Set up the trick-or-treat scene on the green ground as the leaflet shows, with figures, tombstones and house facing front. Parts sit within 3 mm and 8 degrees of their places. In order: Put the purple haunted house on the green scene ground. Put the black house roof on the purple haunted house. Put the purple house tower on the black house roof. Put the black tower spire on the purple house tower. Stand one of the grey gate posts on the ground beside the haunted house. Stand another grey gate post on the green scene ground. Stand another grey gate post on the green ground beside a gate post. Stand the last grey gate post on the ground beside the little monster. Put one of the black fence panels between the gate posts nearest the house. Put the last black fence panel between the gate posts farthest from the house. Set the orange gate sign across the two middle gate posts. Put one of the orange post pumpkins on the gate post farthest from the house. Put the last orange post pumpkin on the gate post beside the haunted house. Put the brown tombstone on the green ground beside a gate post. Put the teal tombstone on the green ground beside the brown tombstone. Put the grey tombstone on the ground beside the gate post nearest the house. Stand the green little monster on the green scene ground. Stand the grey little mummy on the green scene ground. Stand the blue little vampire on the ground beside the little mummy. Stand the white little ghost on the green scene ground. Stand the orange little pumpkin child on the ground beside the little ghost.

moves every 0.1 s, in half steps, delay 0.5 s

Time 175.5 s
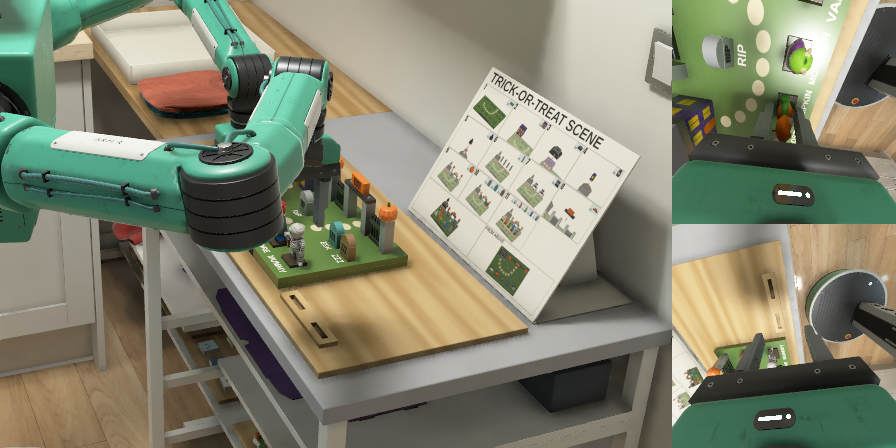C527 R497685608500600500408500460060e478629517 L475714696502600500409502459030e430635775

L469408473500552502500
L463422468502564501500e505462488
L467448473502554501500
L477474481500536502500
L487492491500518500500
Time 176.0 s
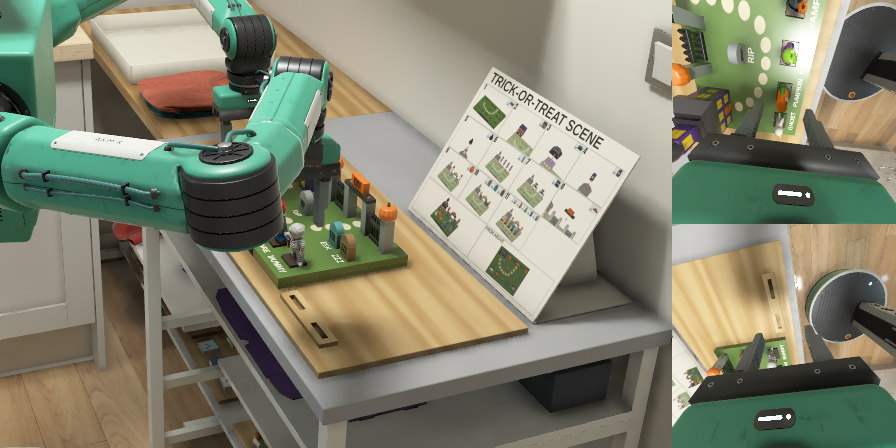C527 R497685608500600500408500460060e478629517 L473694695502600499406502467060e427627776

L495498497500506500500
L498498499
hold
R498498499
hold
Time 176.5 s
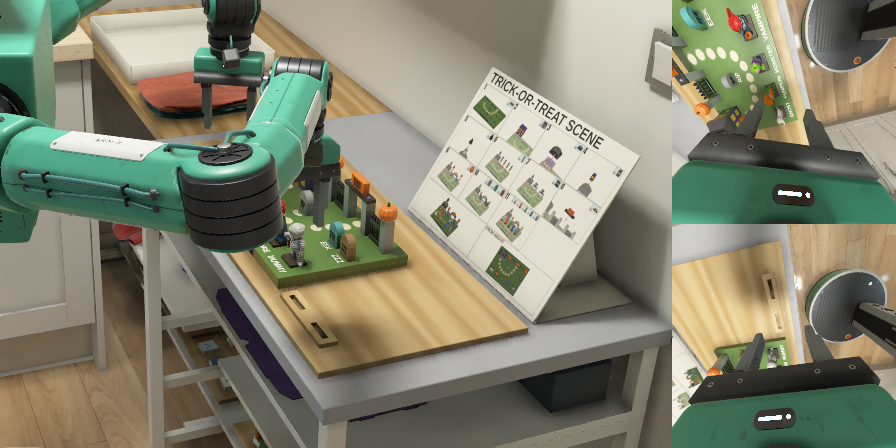C527 R496685607500600500408500460060e478629517 L466680689501600500400501509060e428620773

hold
hold
hold
hold
hold
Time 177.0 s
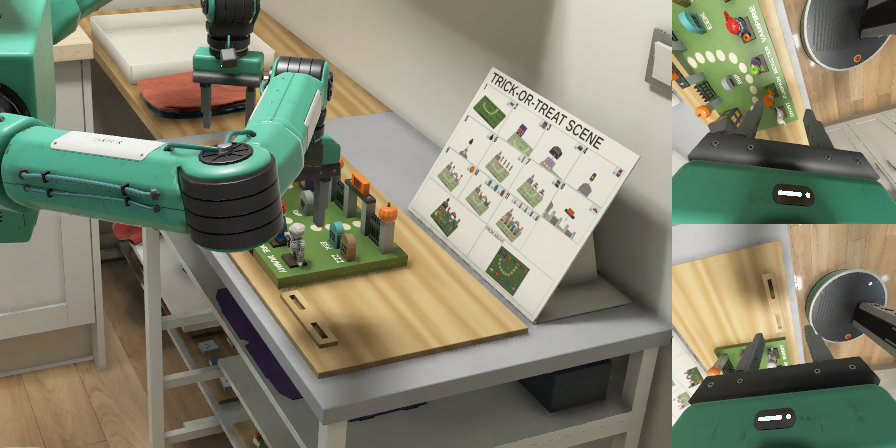C527 R497685608500600500408500460060e478629517 L466680688501600500401501510060e428620773

hold
hold
hold
hold
hold
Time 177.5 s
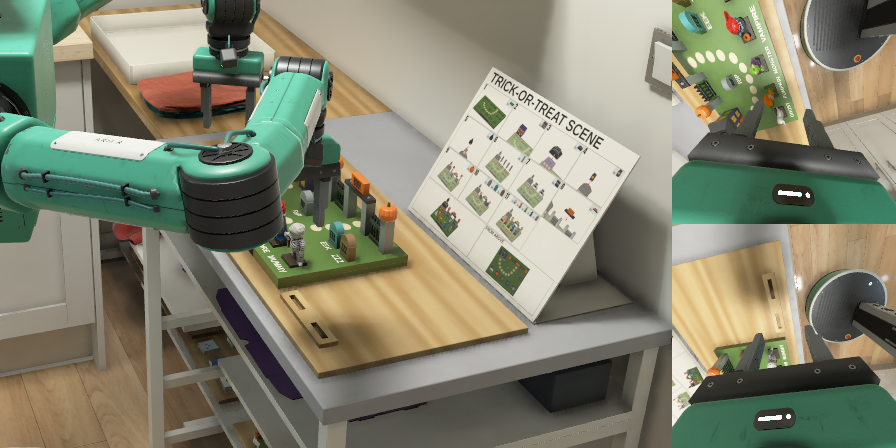C527 R497685608500600500408500460060e478629517 L466680688501600500401501510060e428620773

done
